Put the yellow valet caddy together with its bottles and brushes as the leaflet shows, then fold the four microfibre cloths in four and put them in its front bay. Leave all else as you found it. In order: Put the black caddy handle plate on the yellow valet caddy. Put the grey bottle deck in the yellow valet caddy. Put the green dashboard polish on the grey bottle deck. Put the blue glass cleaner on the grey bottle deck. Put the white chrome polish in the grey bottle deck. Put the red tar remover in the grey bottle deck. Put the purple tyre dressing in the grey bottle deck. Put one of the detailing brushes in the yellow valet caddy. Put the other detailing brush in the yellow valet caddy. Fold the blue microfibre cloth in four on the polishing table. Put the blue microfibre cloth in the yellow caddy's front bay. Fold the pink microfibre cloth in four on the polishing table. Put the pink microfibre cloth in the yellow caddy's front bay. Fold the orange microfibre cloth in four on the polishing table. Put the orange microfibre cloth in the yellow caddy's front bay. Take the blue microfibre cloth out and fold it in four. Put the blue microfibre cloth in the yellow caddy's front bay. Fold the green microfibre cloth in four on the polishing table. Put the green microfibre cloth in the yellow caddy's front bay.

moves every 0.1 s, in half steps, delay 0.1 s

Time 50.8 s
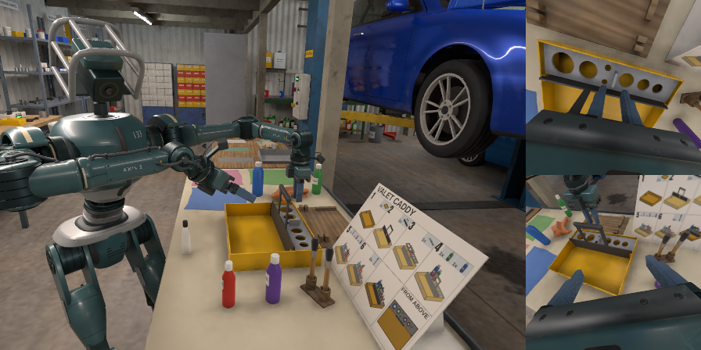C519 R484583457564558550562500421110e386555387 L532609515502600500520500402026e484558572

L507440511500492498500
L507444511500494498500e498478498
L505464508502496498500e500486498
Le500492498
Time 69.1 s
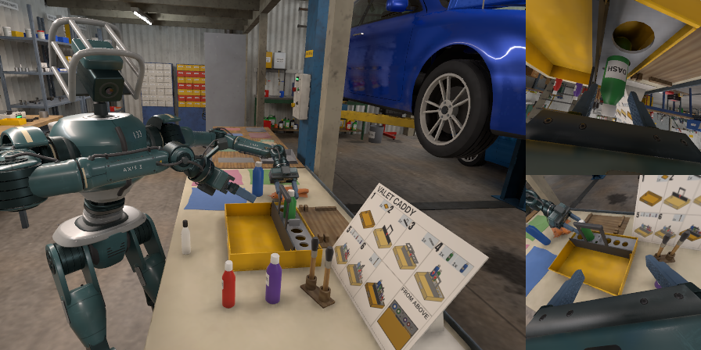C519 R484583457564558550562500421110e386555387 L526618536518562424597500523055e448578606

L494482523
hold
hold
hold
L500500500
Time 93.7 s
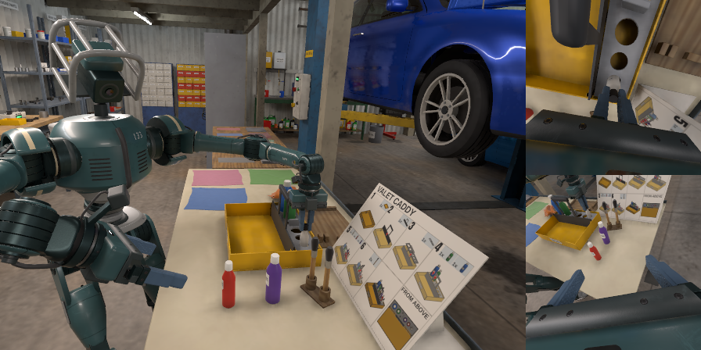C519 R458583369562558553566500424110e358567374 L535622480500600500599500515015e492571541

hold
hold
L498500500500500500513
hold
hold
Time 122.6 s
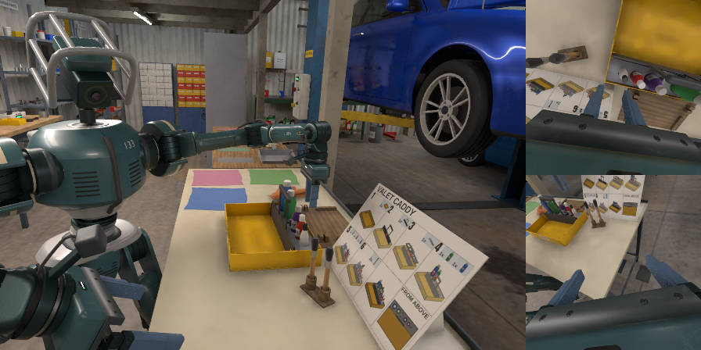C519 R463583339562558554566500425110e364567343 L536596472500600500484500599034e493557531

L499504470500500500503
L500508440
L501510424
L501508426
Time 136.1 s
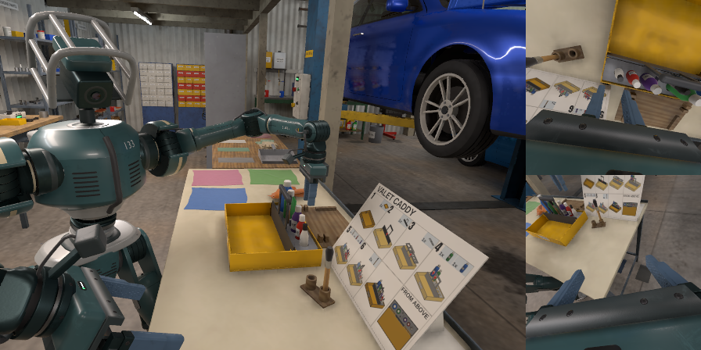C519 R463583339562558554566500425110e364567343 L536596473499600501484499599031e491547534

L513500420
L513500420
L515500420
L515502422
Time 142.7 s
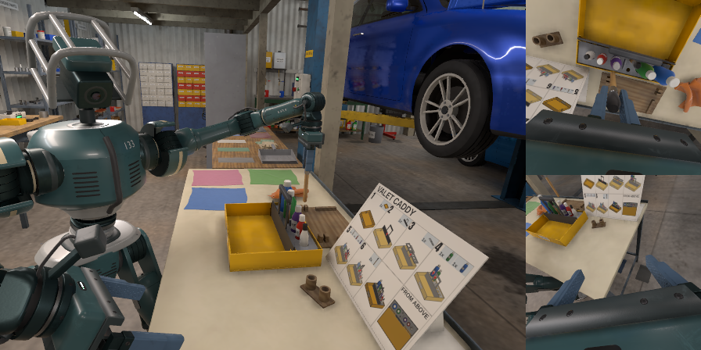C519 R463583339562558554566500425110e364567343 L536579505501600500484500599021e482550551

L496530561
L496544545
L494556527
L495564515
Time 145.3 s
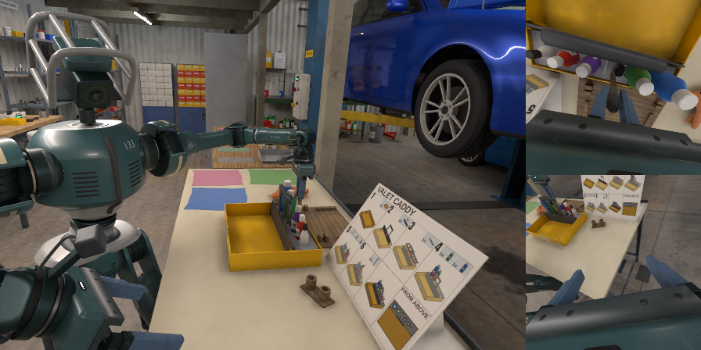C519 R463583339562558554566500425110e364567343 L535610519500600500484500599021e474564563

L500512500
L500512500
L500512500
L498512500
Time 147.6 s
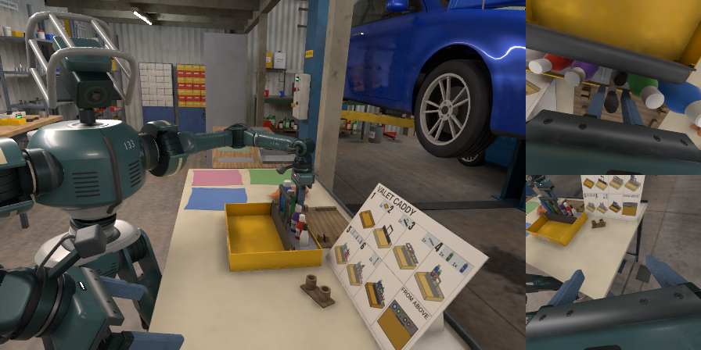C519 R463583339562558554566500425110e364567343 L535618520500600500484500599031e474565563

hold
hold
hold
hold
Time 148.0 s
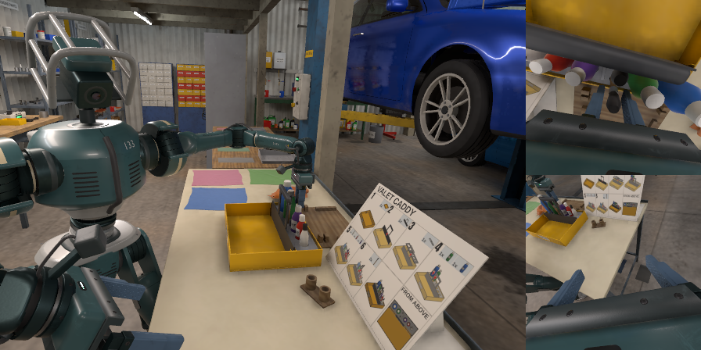C519 R463583339562558554566500425110e364567343 L535618520500600500484500599031e474565563

hold
L500496500
L500476500
L500454500
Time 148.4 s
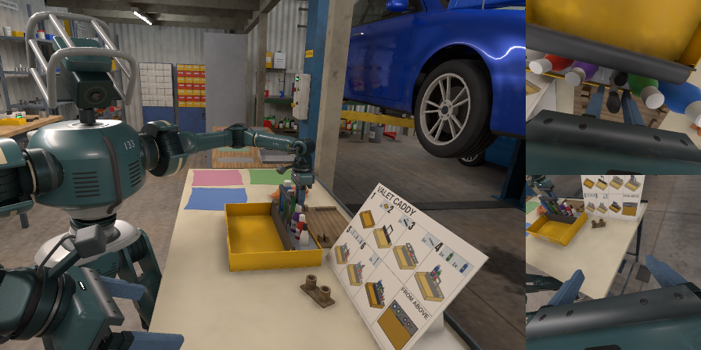C519 R463583339562558554566500425110e364567343 L535618520500600500484500599031e474565563

L500444500
L500444500
L500444498
L498444496
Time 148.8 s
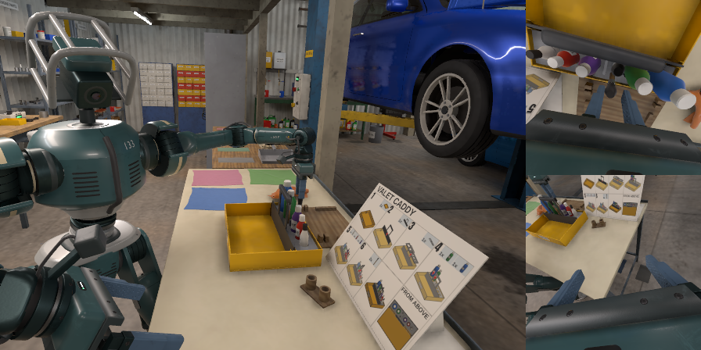C519 R463583339562558554566500425110e364567343 L534608520500600500484500599031e474564563

L493444495
L493446495
L496466496
hold
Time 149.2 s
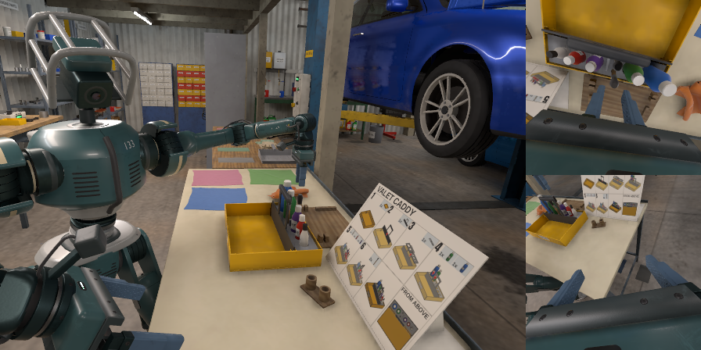C519 R463583339562558554566500425110e364567343 L534596519501600500484500599031e475562561

hold
hold
hold
L500500500
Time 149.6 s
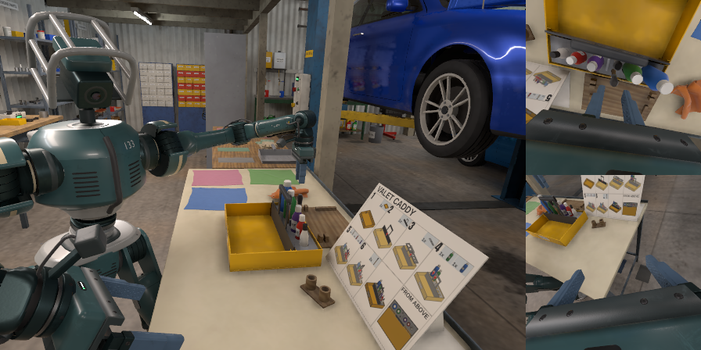C519 R463583339562558554566500425110e364567343 L533594519500600500484500599031e476562561

hold
hold
hold
R498500502500500500460 L498500498500502500519
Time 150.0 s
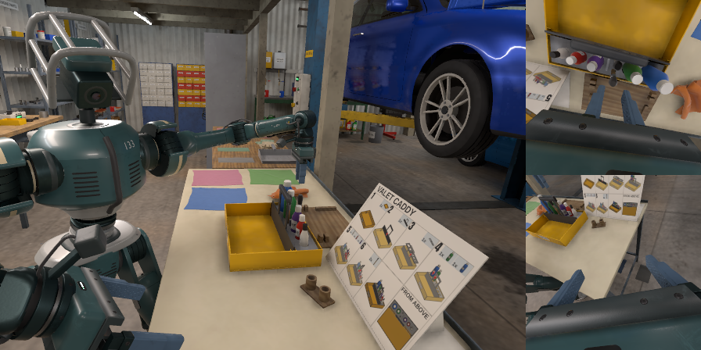C519 R463583339562558554566500425110e364567343 L533594519500600500484500599031e476562561

R491506511496500504460 L482500484500514500500
R482512522493498509460 L467498467500526500500
R477512528491498509460 L458498460500534500500
R475512529489498509461 L456498458500536500500
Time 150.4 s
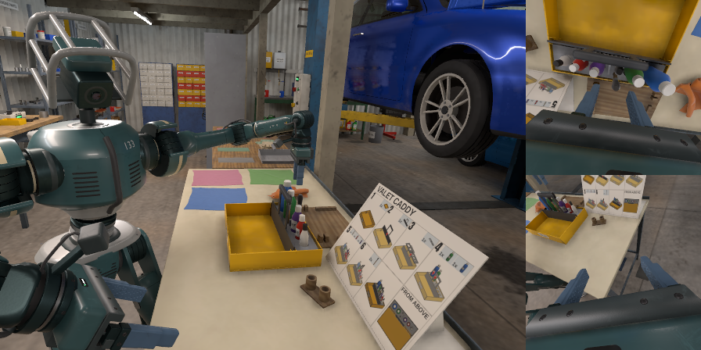C519 R461584342560561552566500425089e362567343 L530594515501600500493500600050e475562562

R477512528489498509500 L456500458500536500500
R477512528491498511500 L456500458500536502500
R476514526491498511500 L458498458500534502500
R476514526491496509500 L458498458500534500500
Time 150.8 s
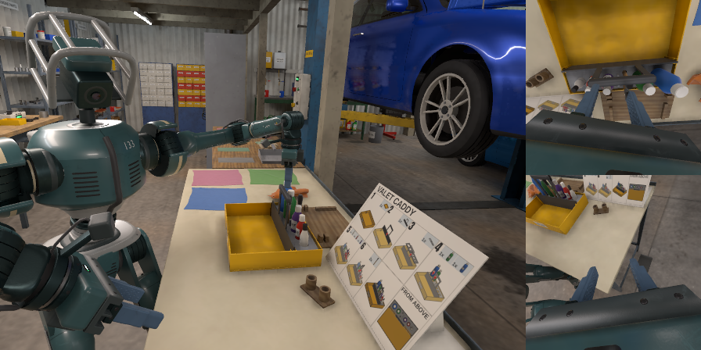C519 R456586347555569548567499426053e356566342 L521594507501600500519499598050e475562562

R477512528491496509500 L456498458498536500500
R477512528491498511500 L456498458498536500500
R477512528489498511500e484486500 L458498458500534502500
R476514526489498509500e486484499 L458500458500534502500
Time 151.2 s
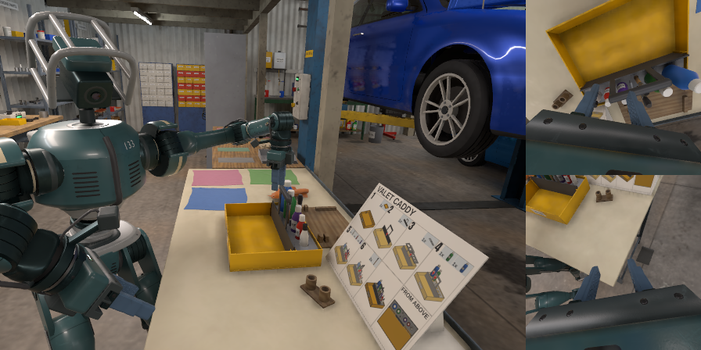C519 R451589353549575544568499427050e353565342 L512594498501600500543500590050e476561560

R476512526491498509500 L458502460500536502500e509484487
R475512529491498511500 L460502460500536500500
R475510529491496511500 L462504459500534500500
R477514528491496511500 L462510459500534500500
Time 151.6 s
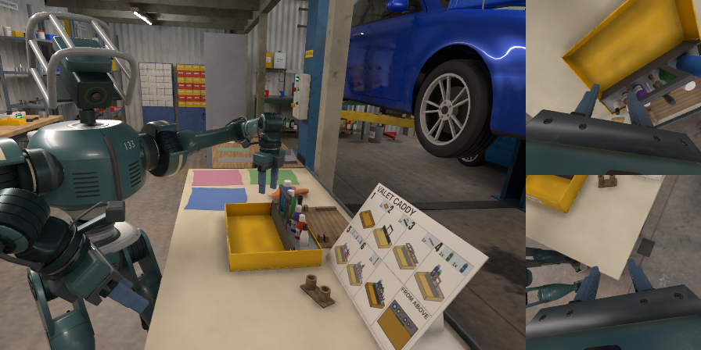C519 R447591359543582539569498428050e350562342 L503594489501600501565499576050e479558557

R478512526491498509500 L466510459498536500500
R476512526491498509500 L466510461498536502500
R475512529491498511500 L464510461500534502500
R477512528489498511500 L464510459500534500500
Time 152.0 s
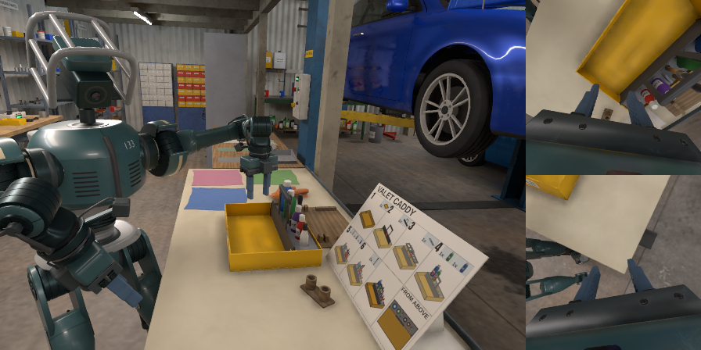C519 R442594365536587534571498429050e348561342 L495596481500600500582500557050e482555553

R476512526489498509500 L464510457498534500500
R476510526491498509500 L464510461498534500500e513476471
R474512527491498511500 L464510461500536500500e515474466
R477512528491496511500 L464508459500536500500
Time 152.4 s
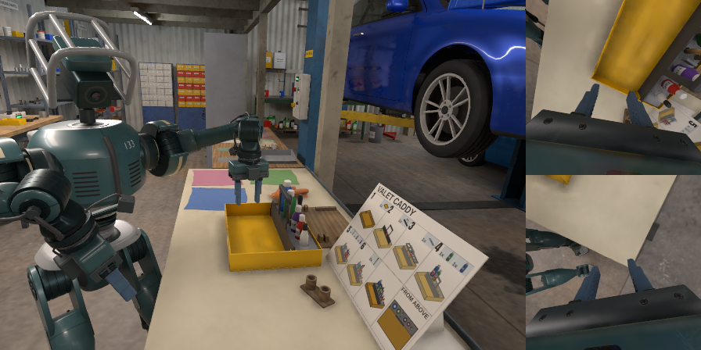C519 R437597370530591527572498430050e348560342 L488598473500600500594500535050e485552547

R477512528491496509500 L464510459500534502500
R476510526491498509500 L464510461500534502500
R476510526491498511500 L464510459498536500500
R476510526489498511500 L466510459498536500500
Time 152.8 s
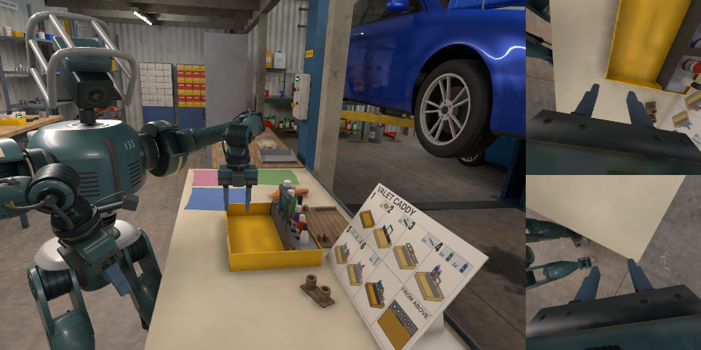C519 R432599376523595522573498432050e348558342 L480600464500600501599500510050e489548538

R477512528489498511500 L466510459500534500500
R477512528491498509500 L464510459500534500500
R474510527491498509500 L464508459500536500500
R474510527491498509500 L464510459500536502500
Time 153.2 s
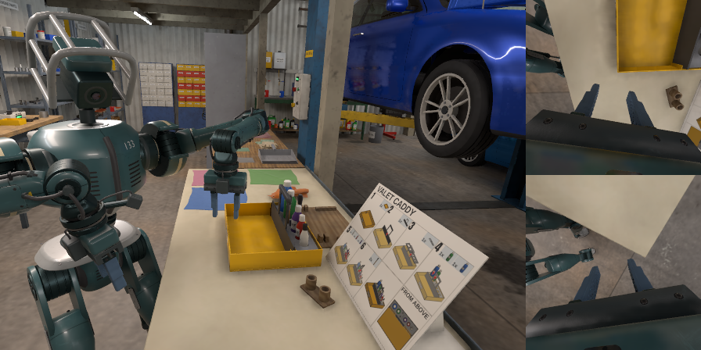C519 R427601382515598515574499433050e351557342 L473602456501600501599499485050e492545528

R476510526491498511500 L464510461498534502500e507488449
R477512528491496511500 L464510459498534500500e505486445
R476510526489496511500 L464508459498534500500
R476510526489498509500 L464510459500534500500
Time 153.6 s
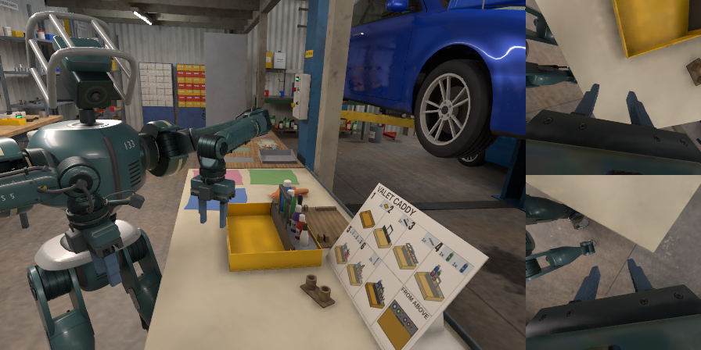C519 R422603388508599508576499434050e354556342 L465604447500600500592500460050e494543516

R476510526491498509500 L466510461500534500500
R476510526491498509500 L466510463500534500500
R486506517 L478506476500522502500
R495502507498500502500
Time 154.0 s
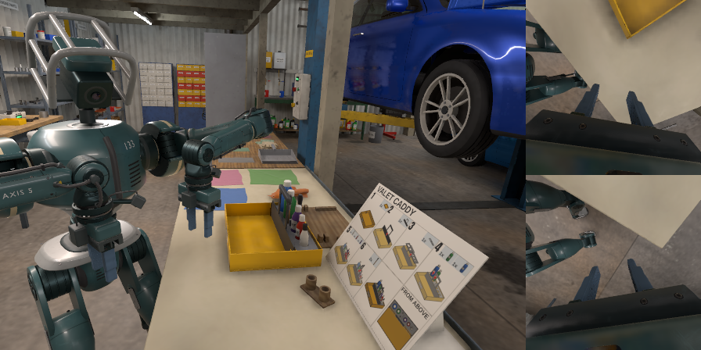C519 R417606393501600501577499436050e359554343 L458606439501600501579500439050e494542504

R500500500 L500500500498500500500
hold
hold
hold
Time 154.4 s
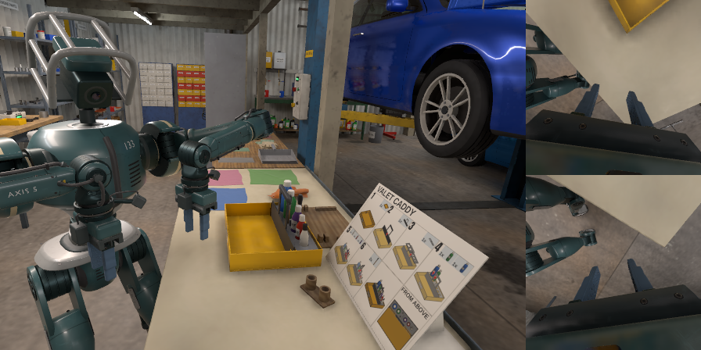C519 R416606394500600500577500436050e360554343 L457606438500600500577500436050e494542502

B499501506
B497504515
B494507527
B491510538
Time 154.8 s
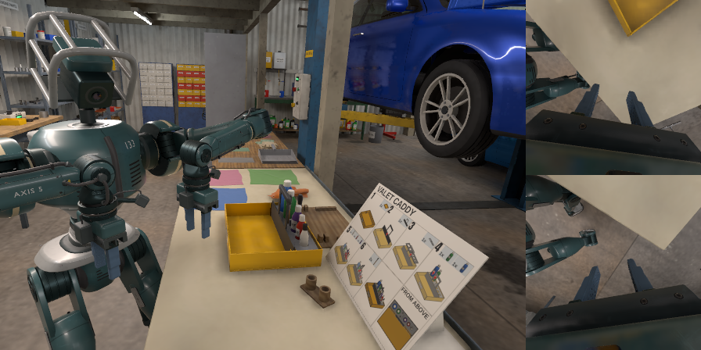C519 R418606396500600500578500438050e363554344 L458606441500600500579500438050e494542505

B488512548
B486513557
B484515565
B483517572
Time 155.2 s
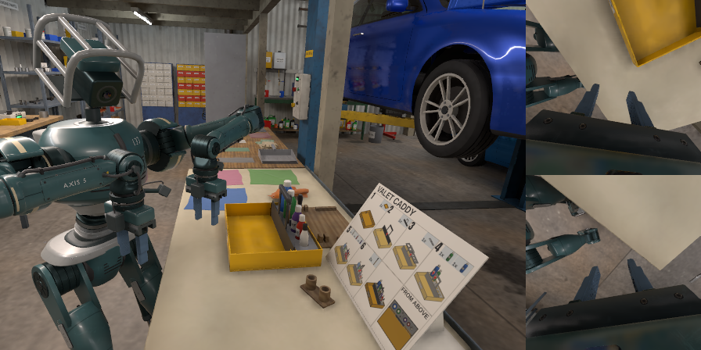C519 R428606410500600500587500450050e379554350 L460606461500600500587500450050e487542527

B482518577
B481519580
B480519582
B480519582
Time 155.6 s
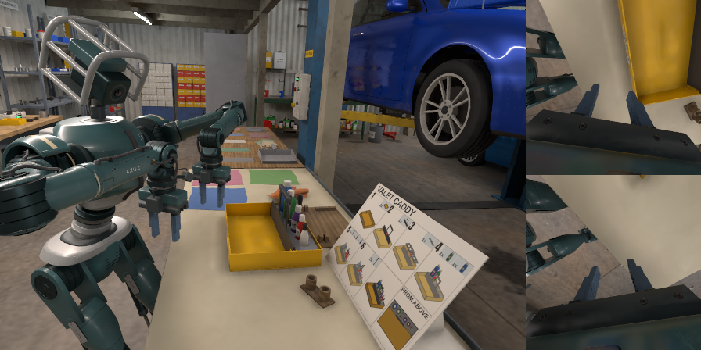C519 R439606435500600500596500471050e404554364 L459606492500600500596500471050e471542561

B480519581
B481519579
B482518575
B484516569
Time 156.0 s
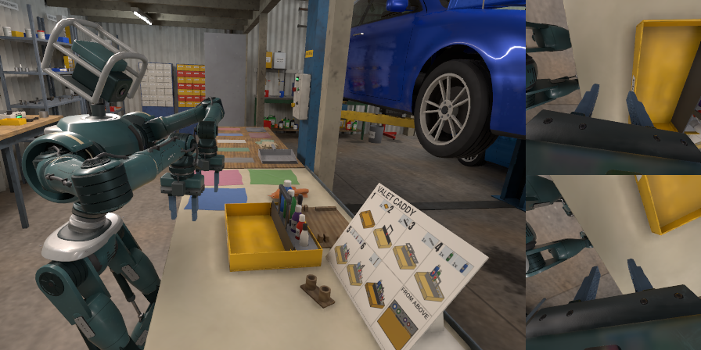C519 R443606462500600500600500494050e426554386 L450606522500600500600500494050e446542593

B486514560
B487512553
B490510543
B492508532
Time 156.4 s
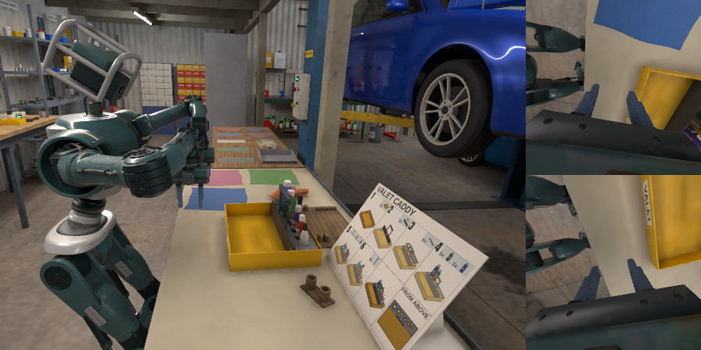C519 R443606482500600500599500511050e439554405 L439606542500600500599500511050e421542612

B495505521
B498503510
B500502503
B501505500
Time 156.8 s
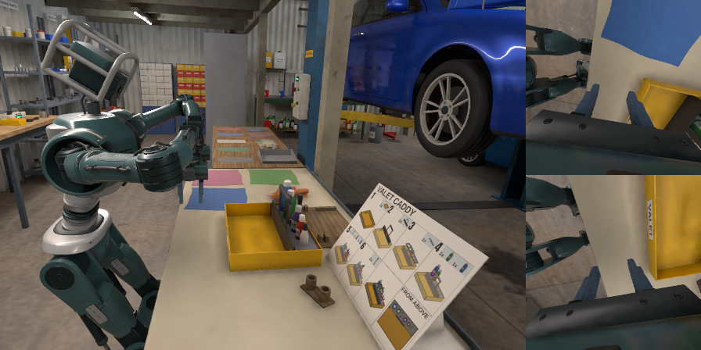C519 R442606489500600500599500516050e444554413 L435606548500600500599500516050e411542618

B500508499
B500513500
B500517500
B501521501
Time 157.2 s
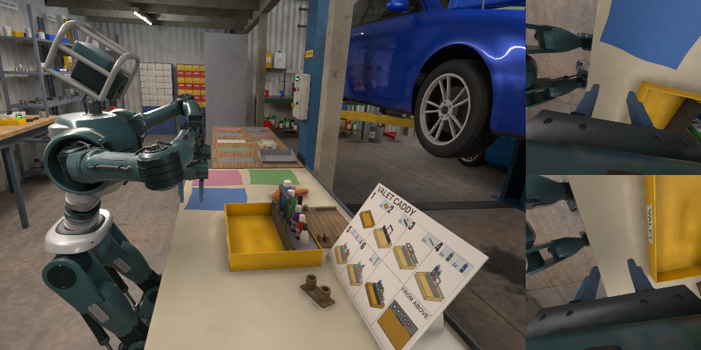C519 R441606492500600500599500516050e443554416 L435606552500600500599500516050e411542621

B501524501
B501527501
B501530500
B501533500
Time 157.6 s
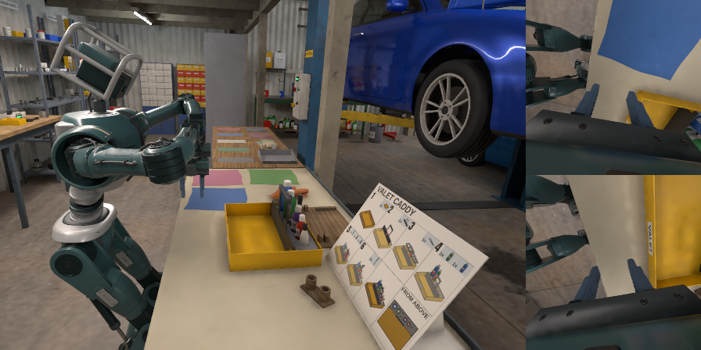C519 R440606503500600500599500516050e442554426 L433606562500600500599500516050e409542631

B501535500
B501537501
B501538501
B501540501
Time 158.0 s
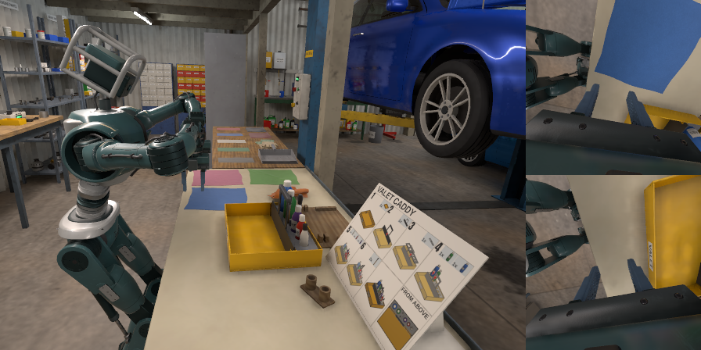C519 R438606517500600500599500516050e440554440 L431606577500600500599500517050e407542645

B501540500
B501540501
B501540501
B501539501
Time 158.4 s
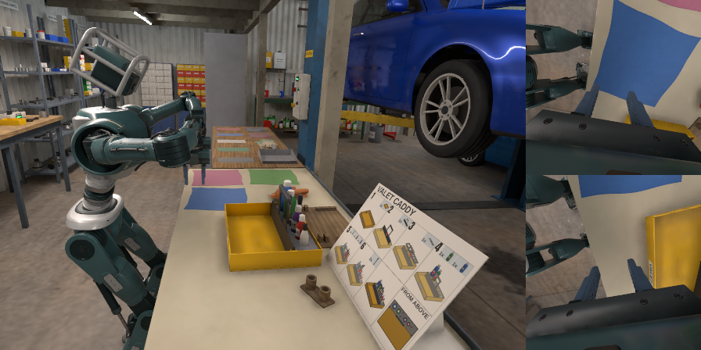C519 R436606534500600500599500517050e438554457 L429606594500600500599500517050e405542662

B501538500
B502537500
B502535500
B501533501
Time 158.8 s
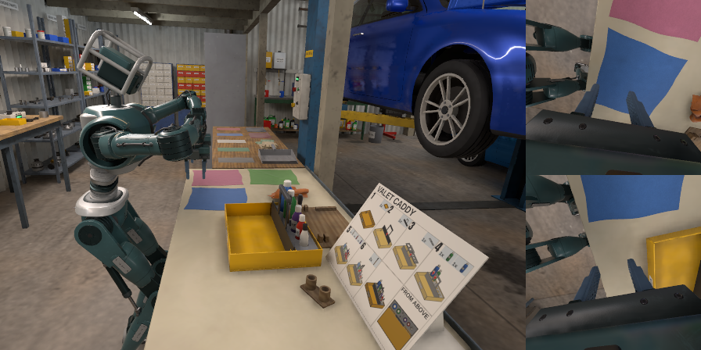C519 R434606550500600500599500517050e436554473 L427606610500600500599500517050e402542678

B500530501
B501527501
B501525500
B501521500
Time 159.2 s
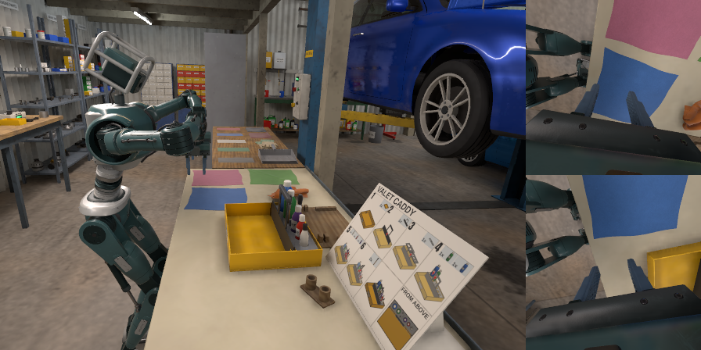C519 R432606562500600500599500517050e435554486 L425606622500600500599500517050e400542691

B500518500
B500513500
B500510500
B500505500
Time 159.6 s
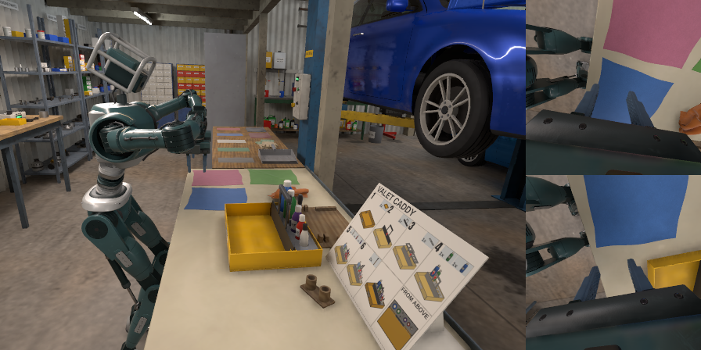C519 R431606569500600500599500517050e433554494 L424606629500600500599500517050e399542699

hold
hold
R494522501500502500484 L496522498500502500484
R486544503500504500500 L492544499500504500500
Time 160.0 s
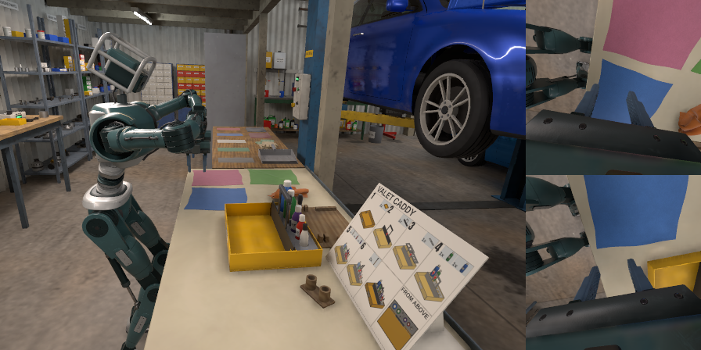C519 R431606570500600500599499517050e433554495 L424606630500600500599500517048e399542700

R482558506500506500500 L490556499500506500500
R484556503500506500500 L490554499500506500500
R484556503500506500500 L490556499500506500500
R484556503 L490556499500506500500
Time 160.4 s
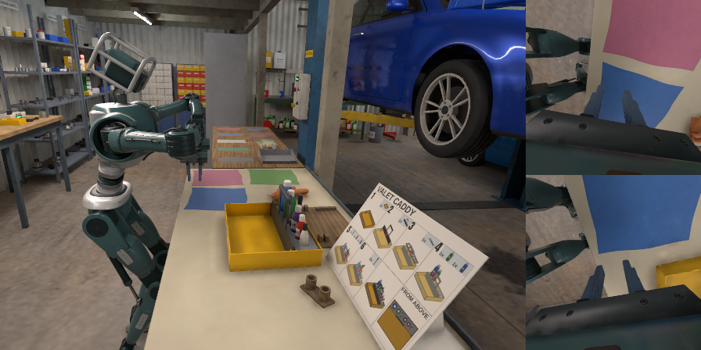C519 R428617571500600500599500513034e435559496 L422618629500600500599500513034e401547700

R484556503500504500500 L490554499
R484554503500506500500 L490554499500504500500e510522495
R484554503500506500500 L490554499500506500500
R484554505500504500500e505526514 L490554499500506500500
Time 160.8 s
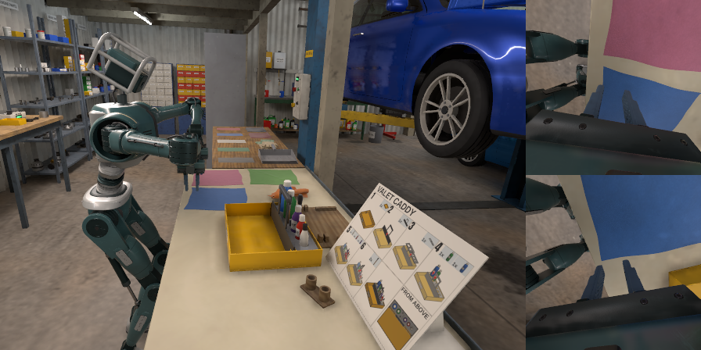C519 R424629572500600500600500509034e436565498 L420629629500600500600500509034e403553699

R490556503500504500500e503526512 L494554501
R494558501e501528508 L498556500
R498558498e499532506 L498558500
R500552500e499530506 L500552500
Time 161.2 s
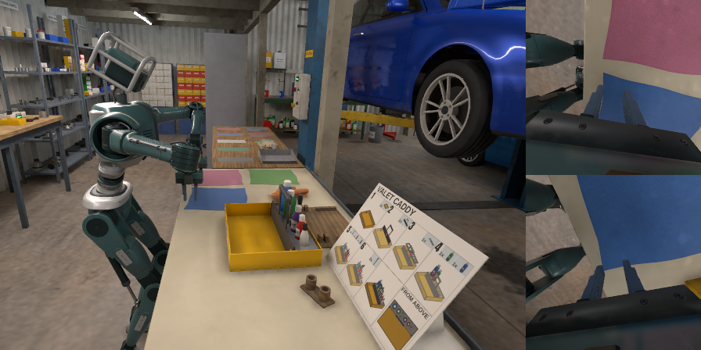C519 R422641572500600500600500507034e436571500 L419641629500600500600500507034e405559698

R500534500e498520504 L500532500
Re500504500
hold
hold
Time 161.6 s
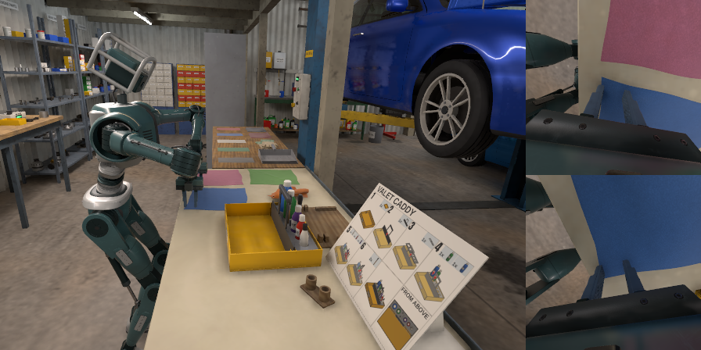C519 R422647573500600500600500507034e436575500 L419647629500600500600500507034e406563697

L500500500
hold
R500502500 L500502500
R500504500 L500504500
R500506500 L500506500
R500506500 L500506500
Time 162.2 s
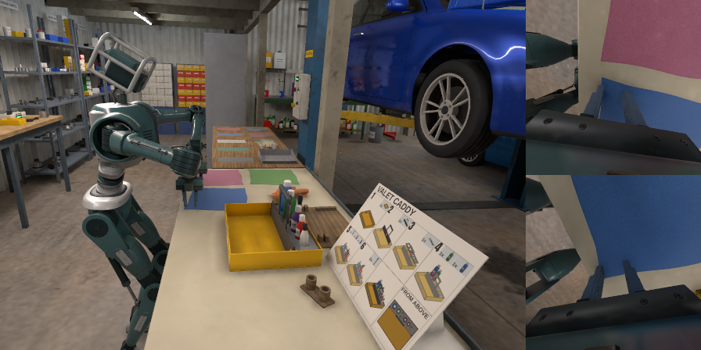C519 R422647573500600500600500507034e436575500 L419647629500600500600500507034e406563697

R500506500 L500506500
R500504500 L500506500
R500504500
R500506500 L500506500
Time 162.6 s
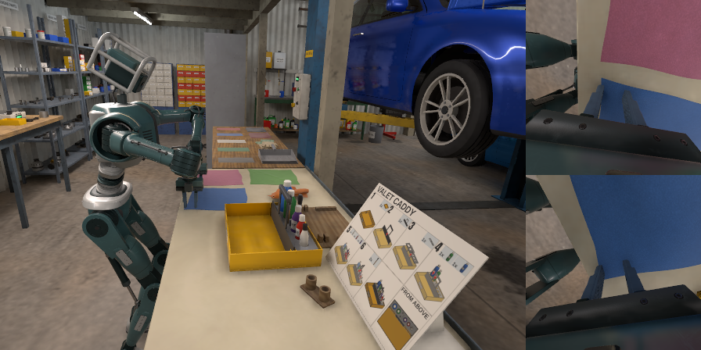C519 R422648573500600500600500507034e436576500 L419648629500600500600500507034e407564697

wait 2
R500506500500500500497 L500506500498502500497
hold
R500504500500500500497 L498506502500500502497
hold
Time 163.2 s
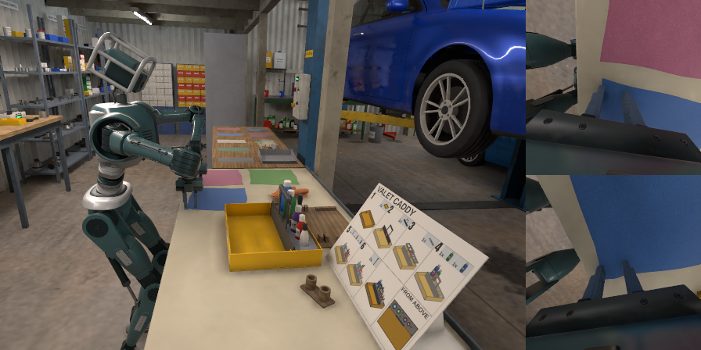C519 R422648573500600500600500507031e436576500 L419648629501600500600499507031e406564697

R502504500500500500497 L500504500500500502497
hold
R500504500500500500497 L500506500500500500497
hold
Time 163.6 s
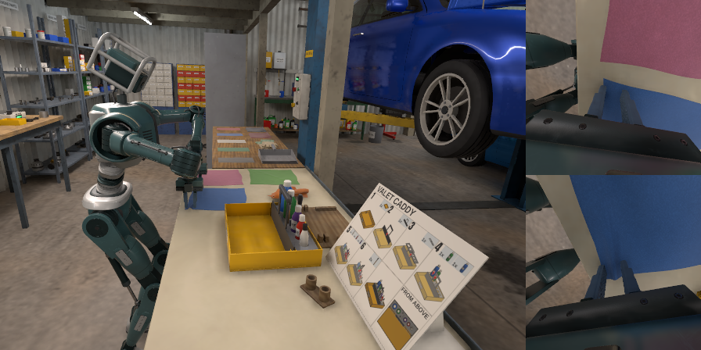C519 R422648573500600500600500507026e436576500 L419648629500600500600500507026e407564697

R500504500500500500497 L498504500500500502497
hold
R500506500500500500497 L500506502500500500497
hold
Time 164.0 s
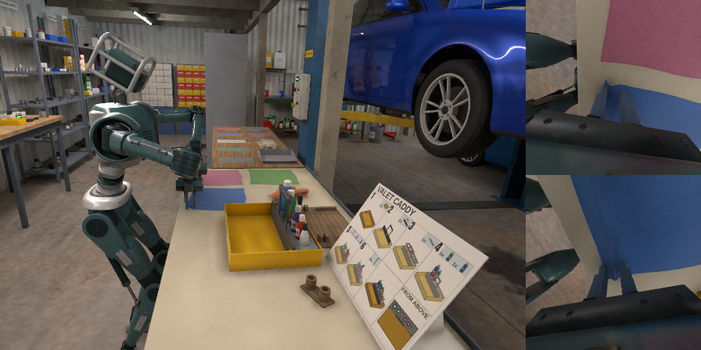C519 R422648573500600500600500507021e436576500 L419648629500600500600500507022e407564697

R500504498500500500497 L498506502500500500497
hold
R502506500498500500497 L500504502500500502497
hold
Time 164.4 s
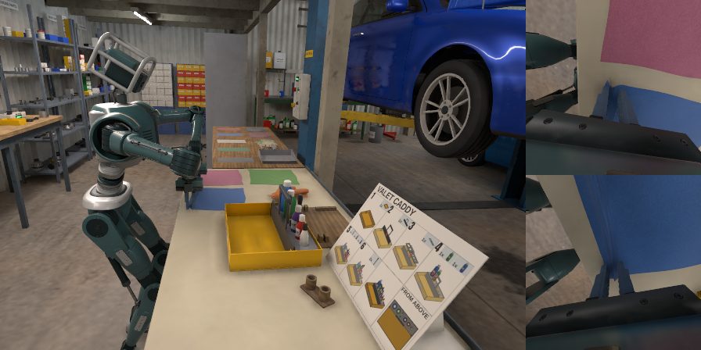C519 R422648573501600501600499507015e436576500 L418648629501600500600499507017e406564697

R500504498500500502497 L500506502500498500497
R500504498
R500506498500500500497 L500506500500500502497
hold
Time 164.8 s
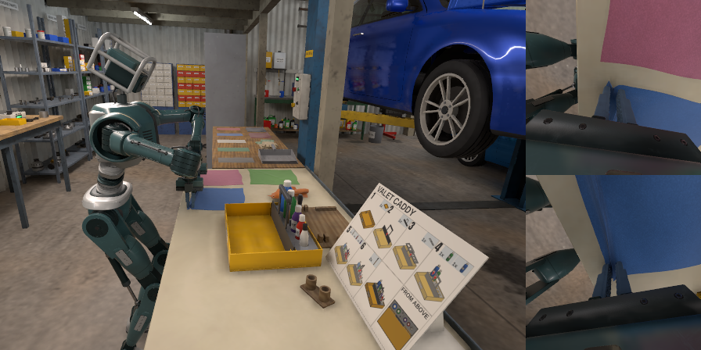C519 R422648573500600501600500507010e436576500 L419648629501600500600499507013e406564697

R500504498500500500497 L500506502500500500497
hold
R500506498 L498506502500500500497
hold
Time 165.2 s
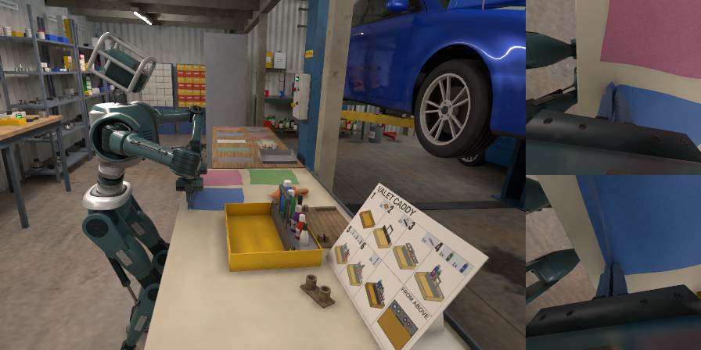C519 R422648573500600501600500507003e436576500 L419648629501600500600499507007e406564697

hold
R500506498498502500506
hold
R500504498
hold
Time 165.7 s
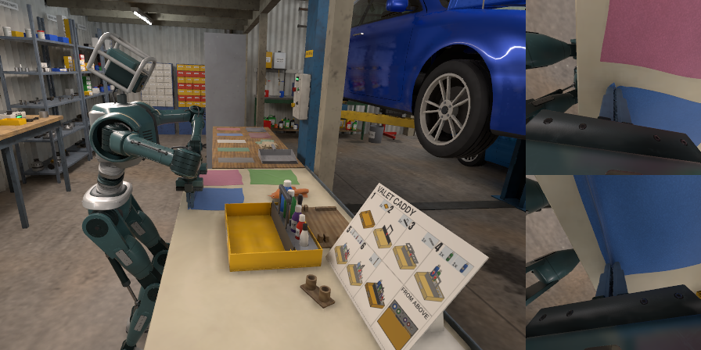C519 R422648573501600500600499506003e436576501 L419648629501600500600499507003e406564697

R500506498
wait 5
R500504498
hold
R500506498
hold
hold
R502490500498498502490 L500490502500500502500
R504476500 L502474502502500504500
R508464499 L508464501
R510462499 L512464501
